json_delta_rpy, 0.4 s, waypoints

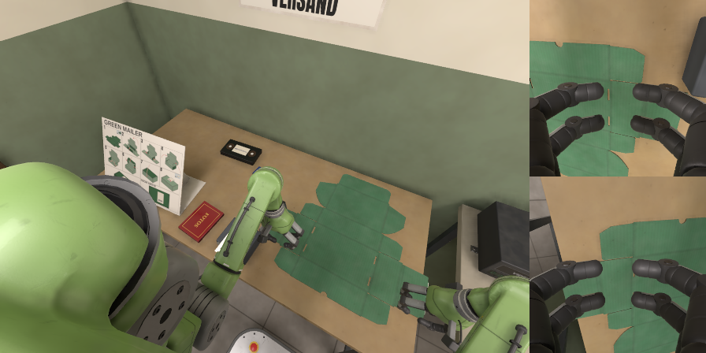R 406 -230 152, -1 26 -97, 0 97 26, 26, tips 18 -21 131, 18 21 130, -18 21 130, -18 -21 130. L 405 151 152, 0 -26 -97, 0 97 -26, 26, tips 18 21 131, 18 -21 131, -18 -21 131, -18 21 131. Base. Camera 106 42 844, 55 32 -77, 51 -86 0

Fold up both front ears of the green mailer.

{"right": {"position": {"x": -4.1, "y": -1.4, "z": 1.3}, "rotation": {"roll": 0.2, "pitch": -0.2, "yaw": 0.0}, "thumb": {"thumb_x": 0.0, "thumb_y": -0.4, "thumb_z": 0.0}, "index": {"index_x": 0.0, "index_y": -0.2, "index_z": -0.5}, "middle": {"middle_x": 0.0, "middle_y": -0.2, "middle_z": -0.5}, "ring": {"ring_x": 0.0, "ring_y": 0.2, "ring_z": -0.5}}, "left": {"position": {"x": -3.9, "y": -1.5, "z": 2.1}, "rotation": {"roll": 0.1, "pitch": -0.2, "yaw": 0.0}, "thumb": {"thumb_x": 0.0, "thumb_y": -0.2, "thumb_z": 0.0}, "index": {"index_x": 0.0, "index_y": 0.3, "index_z": 0.1}, "middle": {"middle_x": 0.0, "middle_y": 0.3, "middle_z": 0.1}, "ring": {"ring_x": 0.0, "ring_y": -0.3, "ring_z": -0.1}}, "base": {"forward": 11.0, "left": 3.0, "turn_left": 0.4}}
